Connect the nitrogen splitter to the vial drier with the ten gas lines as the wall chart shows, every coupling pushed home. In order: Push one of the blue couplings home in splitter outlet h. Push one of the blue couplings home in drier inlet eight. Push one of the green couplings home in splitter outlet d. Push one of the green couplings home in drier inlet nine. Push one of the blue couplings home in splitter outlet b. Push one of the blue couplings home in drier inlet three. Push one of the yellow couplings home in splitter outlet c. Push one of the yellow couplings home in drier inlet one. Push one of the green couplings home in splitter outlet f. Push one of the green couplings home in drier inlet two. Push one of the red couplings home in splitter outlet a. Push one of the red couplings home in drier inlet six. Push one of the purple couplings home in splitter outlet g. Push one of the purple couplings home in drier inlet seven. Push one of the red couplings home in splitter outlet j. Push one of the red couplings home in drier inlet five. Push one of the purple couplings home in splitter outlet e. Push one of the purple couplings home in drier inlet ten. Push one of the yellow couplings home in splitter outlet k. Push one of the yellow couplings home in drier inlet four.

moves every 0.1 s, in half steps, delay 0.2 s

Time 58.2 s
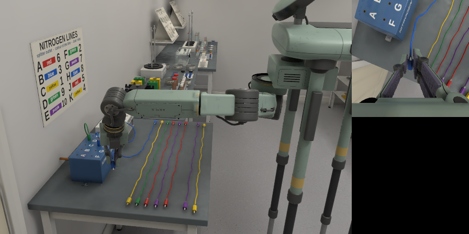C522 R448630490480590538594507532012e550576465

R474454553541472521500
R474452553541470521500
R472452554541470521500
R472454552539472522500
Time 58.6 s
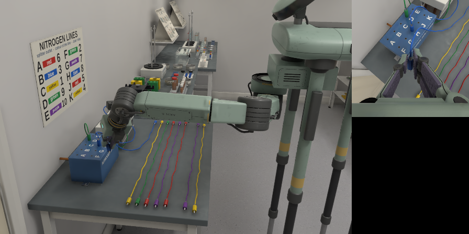C522 R442620502458572555584508554012e558581460

R468460548537472524500
R463466543537470526500
R454480536534472530500
R447492527528472533500
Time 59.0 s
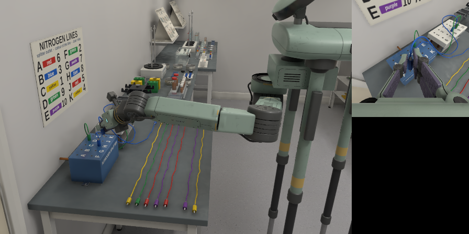C522 R435611512436547560569502572012e563587456

R440500521524470533500
R440506519522470534500
R446518517518466532500
R455528513513462525500e453446524
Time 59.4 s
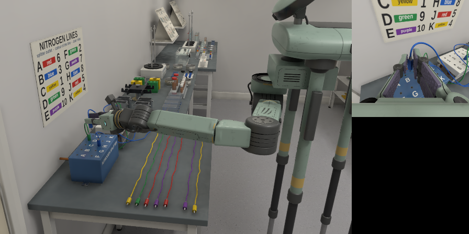C522 R423610517416518551552501585012e560596456

R473538507508460515500e444410537
R484552500503458506500e439410546
R495562495498462500500
R499564494498472496500
